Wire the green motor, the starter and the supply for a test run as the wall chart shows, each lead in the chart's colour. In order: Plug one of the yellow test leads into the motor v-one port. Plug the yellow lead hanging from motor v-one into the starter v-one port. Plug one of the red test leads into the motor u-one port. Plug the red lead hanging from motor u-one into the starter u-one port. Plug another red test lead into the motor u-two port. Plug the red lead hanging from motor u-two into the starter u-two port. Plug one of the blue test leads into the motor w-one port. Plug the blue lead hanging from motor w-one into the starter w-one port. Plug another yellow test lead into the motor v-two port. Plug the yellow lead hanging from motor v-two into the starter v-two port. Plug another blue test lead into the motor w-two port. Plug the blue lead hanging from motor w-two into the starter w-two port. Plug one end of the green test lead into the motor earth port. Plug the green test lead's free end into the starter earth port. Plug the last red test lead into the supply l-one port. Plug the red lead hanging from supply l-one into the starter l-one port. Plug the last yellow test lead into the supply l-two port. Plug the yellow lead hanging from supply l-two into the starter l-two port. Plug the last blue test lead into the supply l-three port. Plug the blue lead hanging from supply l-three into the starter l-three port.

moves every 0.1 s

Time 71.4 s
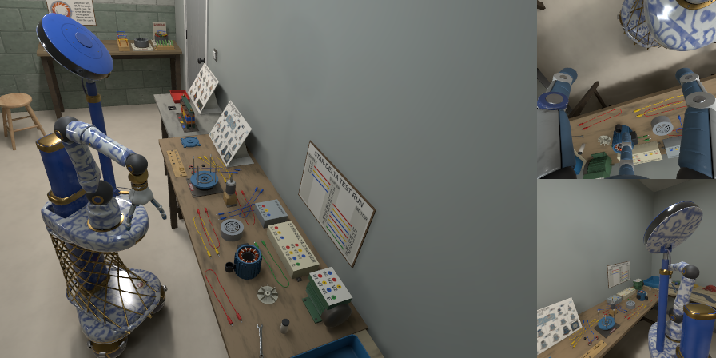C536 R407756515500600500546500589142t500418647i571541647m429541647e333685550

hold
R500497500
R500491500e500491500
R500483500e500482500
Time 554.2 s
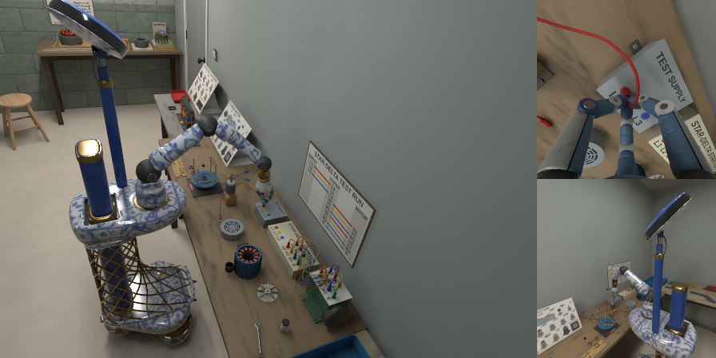C536 R533805613511599506574496433000t500493645i504507643m496503642e457700611

R500492500t500488501i511503502m487507503
R500479500t500485502i514505503m484509505
R496464499500499501500t500486502i516505503m485509504
R491456497499497501500t500494501i508503502m492504502
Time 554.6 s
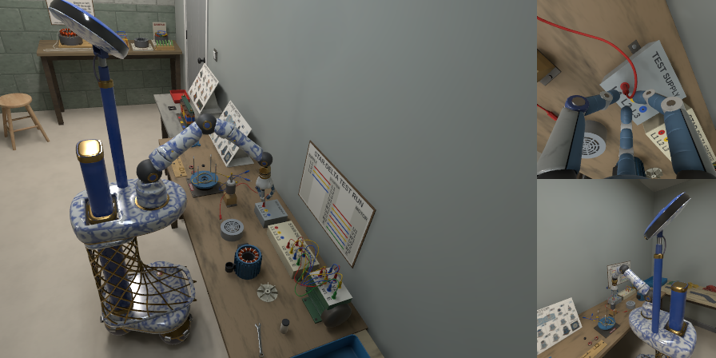C536 R533797613509599506574497433025t500478646i517511646m483510646e454696610

R478465494498490501500
R462483492497482501500
R452500491497477502500
R448509490497475502500i499499500
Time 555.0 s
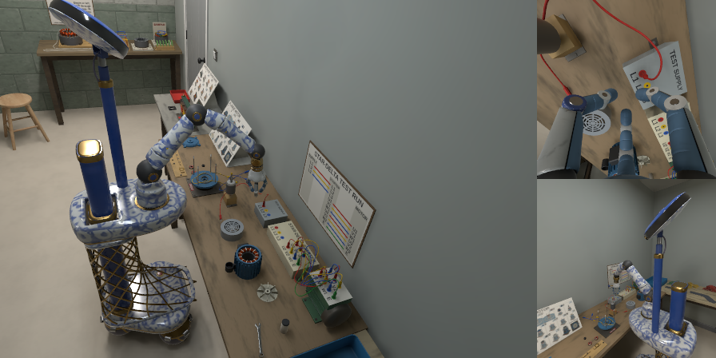C536 R522787610508600504585495448031t500477647i520512647m480511646e443684606

R448513489497473503500
R447513489497472503500
R447513489497472503500
R448513489497472502500
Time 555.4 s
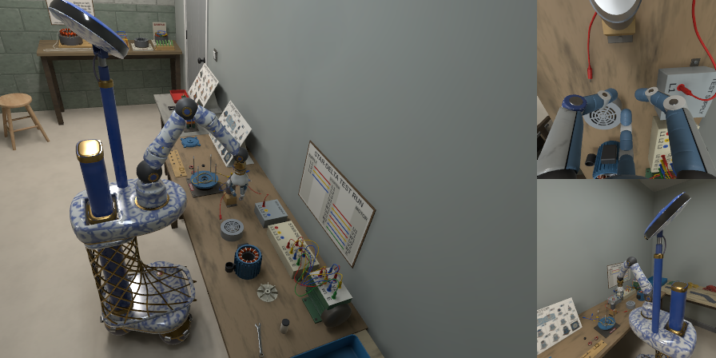C536 R500793606505600503599496484030t500477647i520511647m480511646e434676601

R450517490498471502500
R453523490498471503500
R466526493498477503500
R484527497499485502500
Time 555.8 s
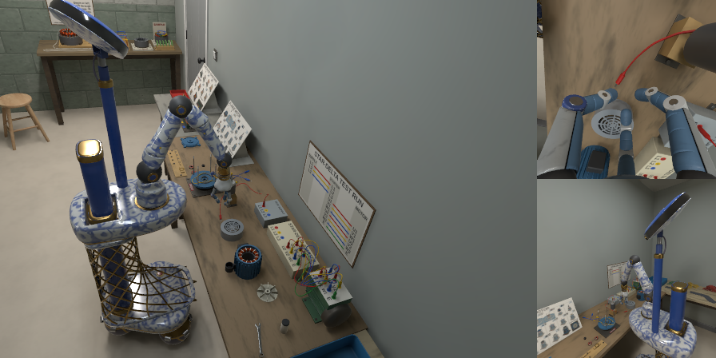C536 R479802601501600500596499528030t500477647i520511647m480511646e430673597

R496520499500493501500
hold
R499501500
hold
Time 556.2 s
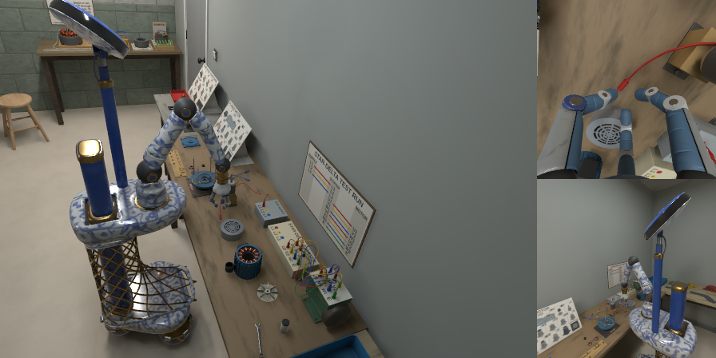C536 R478807601500600500594500534030t500477647i520511647m480511646e434675598

hold
R501507499501501501500
R502518497503503501500
R503526496505505502500
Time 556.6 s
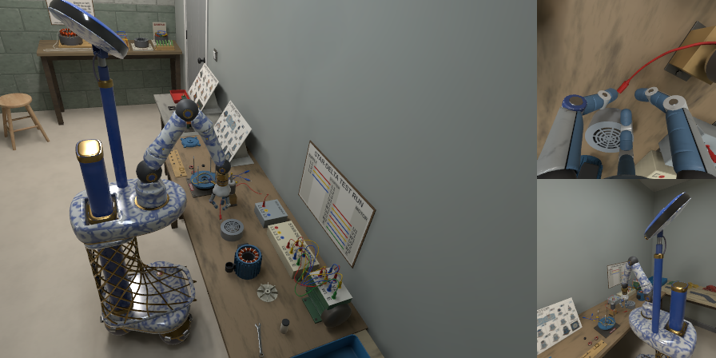C536 R478811601499600502595500532030t500477647i520511647m480511646e438677597

R503528496506505502500
R502527498505504501500
R500525500
R499521501
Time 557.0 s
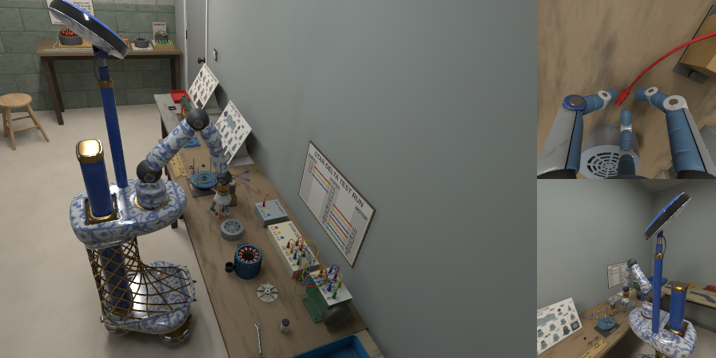C536 R479823600497600508596500526030t500477647i519511647m480511646e449684593

R499516501
R500511501
R499509501m500501501
R499509501m499501502
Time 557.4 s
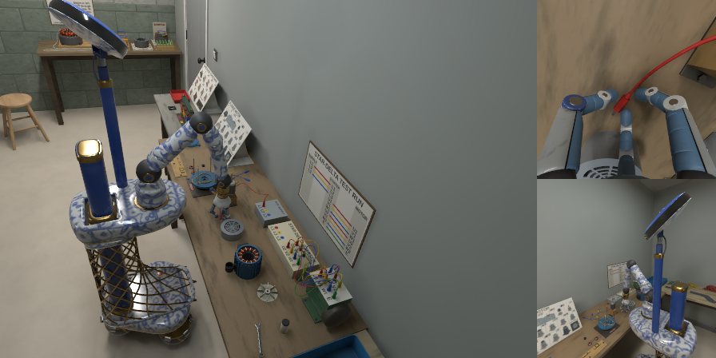C536 R479826600498600508596500526029t500477646i519511647m481511645e452687593

R500509501i498499499
Rt500504499i493496497m504498500
Rt500508497i488493494m509495497
Rt500511496i485492493m513493495
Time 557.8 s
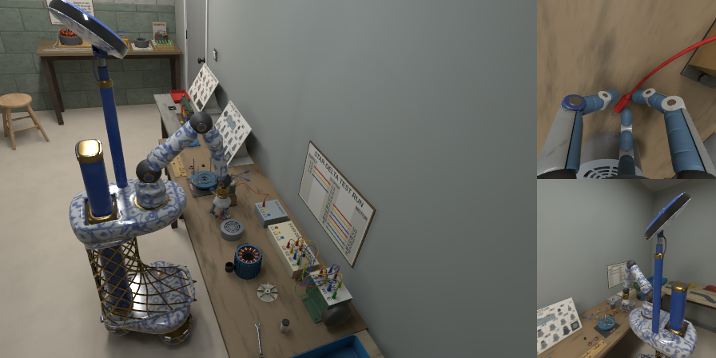C536 R478827600497600508596500526020t500479645i513508644m484509644e452687593

R501508502t500517492i481489487m519489489
Rt500521489i477486481m523487483
R503502502t500521490i479486483m519488485
R503495501i480487484
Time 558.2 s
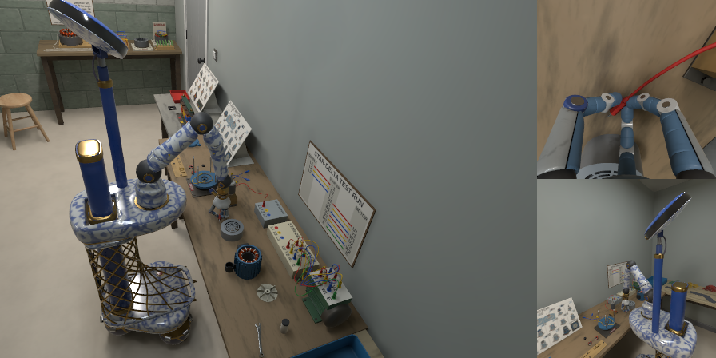C536 R478827600497600508596501526005t500484642i505505640m493505640e453688593

R502489501t500521489
R500484500t500522488i480486483m519488486
R499480500
R500476500
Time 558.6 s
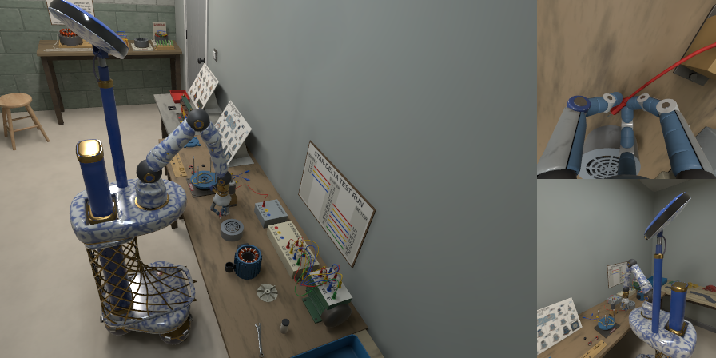C536 R478821601498600508596500527005t500485644i504506641m493506640e448683592

R500481500t500522487i479485482m520487484
R500491500
hold
hold
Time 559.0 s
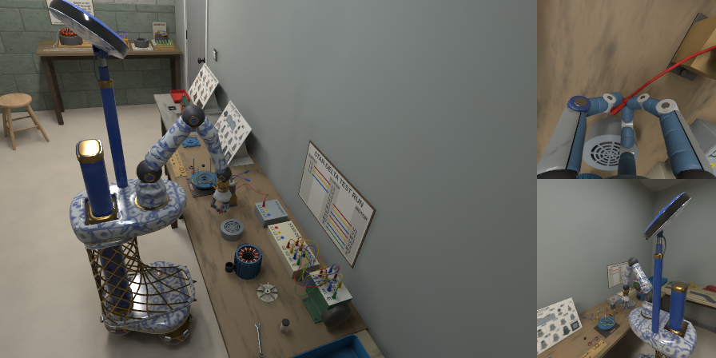C536 R478816601498600509596500527004t500485644i504506641m493506641e444680593

R500498500
R499489500
R497478502t500521488i480485484m519487486
R490468506
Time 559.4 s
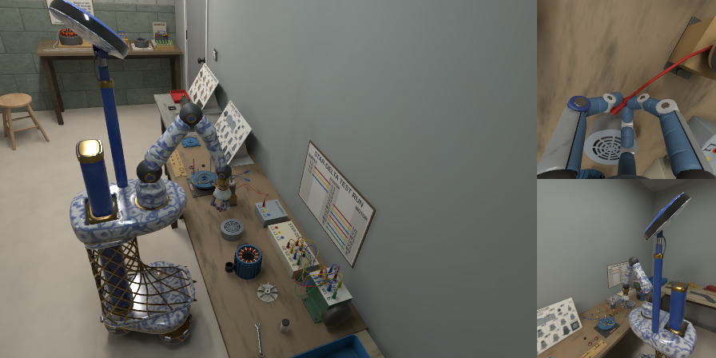C536 R478811601498600509596500526005t500485644i504506641m493505641e439677593

R483463510
R480461515
R479463518500502501500
R482464523499504501500
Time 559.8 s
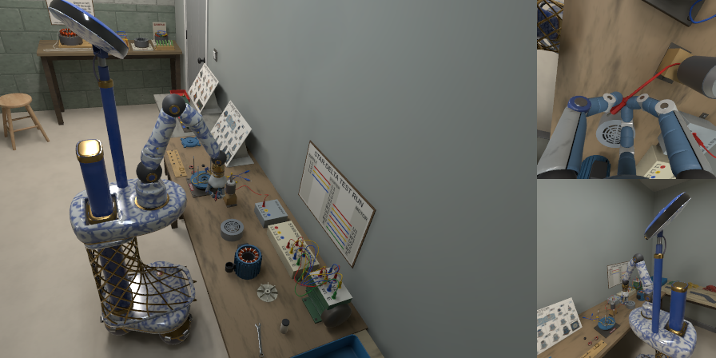C536 R472797606498600509596499526005t500485644i504506642m493505641e422669591

R484465526499505501500m519488485
R487466529499507501500
R490467532499508501500
R494469534499510501500
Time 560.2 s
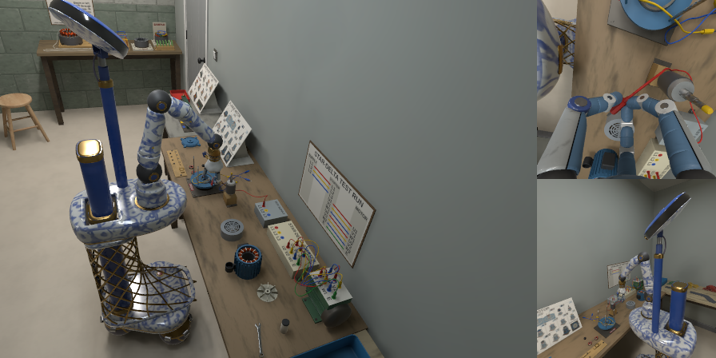C536 R465781619499600507599500516005t500485644i504506642m493505641e409665588

R499471536499512501500
R506475538499514501500
R513479539499517501500
R521485538499519501500
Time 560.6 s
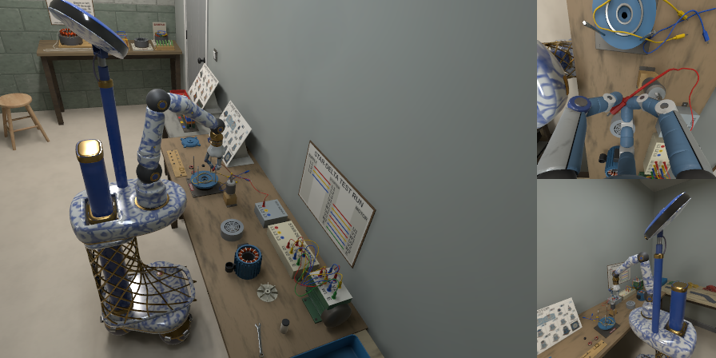C536 R466770635499600505600501495005t500485644i504506642m493505641e409666591

R528489535499521501500
R535492530499522501500
R540493523499523500500e523515529
R544494513499523499500
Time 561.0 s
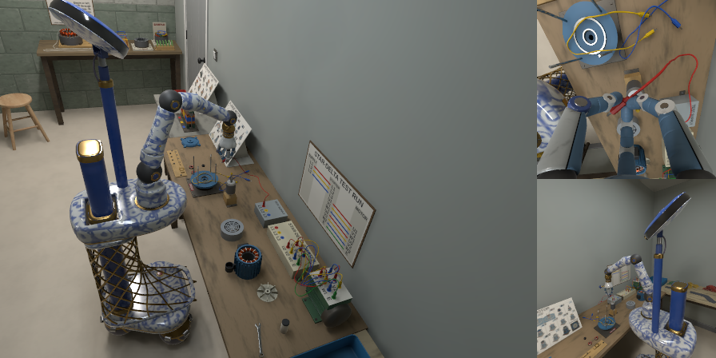C536 R480766647498600503593503464005t500485644i504506642m493505641e419671602

R546495505498523499500
R547495497499523499500
R546496493499521499500
R537497492499517499500
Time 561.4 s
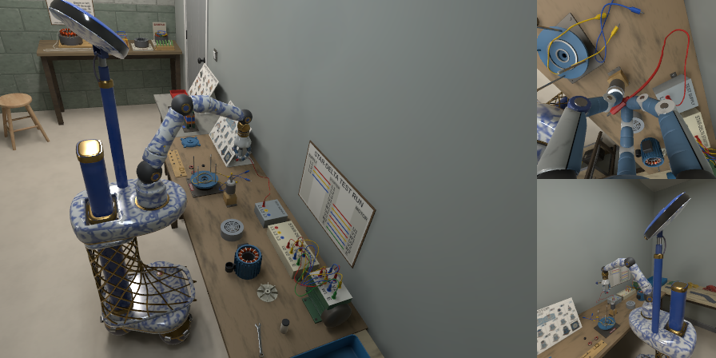C536 R497764647499600501579501439005t500485644i504506642m493505641e430678610

R527498494499512499500
R515499497500506499500
R505499499
hold
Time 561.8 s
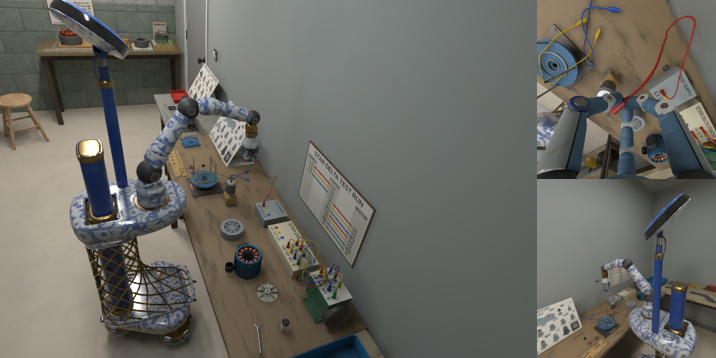C536 R507763645500600500569501428005t500485644i504506642m493505641e435681612

hold
hold
hold
hold
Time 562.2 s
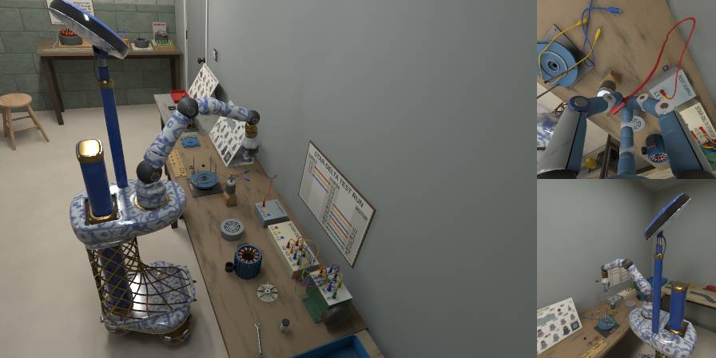C536 R507763645500600500570500428005t500485644i504506642m493505641e434681612

hold
R499488497500501500500
R498477491500501499500
R495476474500502497500
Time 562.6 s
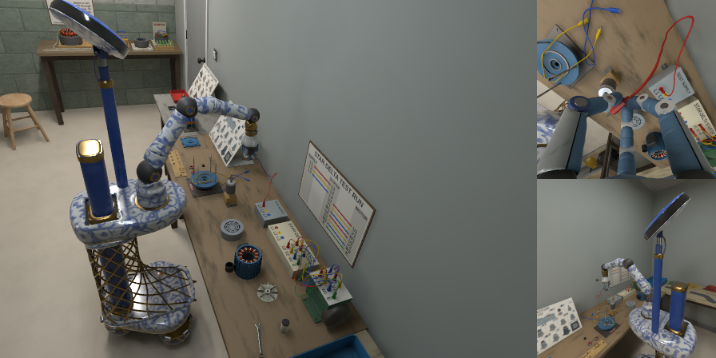C536 R507758644501600501569500428005t500485644i504506642m493505641e433679610

R492482457500502496500
R490489448500502496500
R490494446500502495500
R492497446499503494500
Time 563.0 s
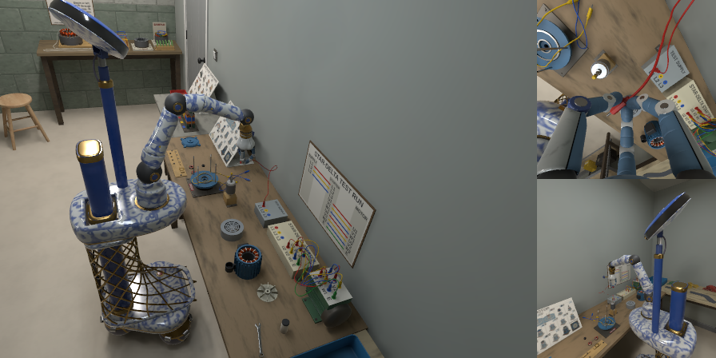C536 R503753624508600501566496425005t500485644i504506642m493505641e423671599

R494498445498502493500
R498501446495502491500
R502504447493502489500
R507506448491502486500
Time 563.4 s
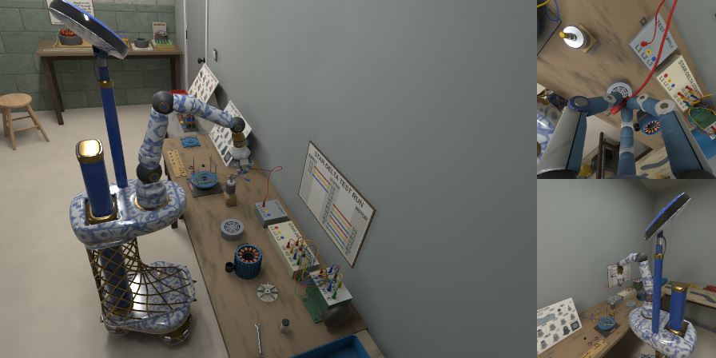C536 R502753604518598497563486424005t500485644i504506642m493505641e413666588

R511508448489502483500
R514511450489502482500
R516513453490501481500
R519517459495500480500
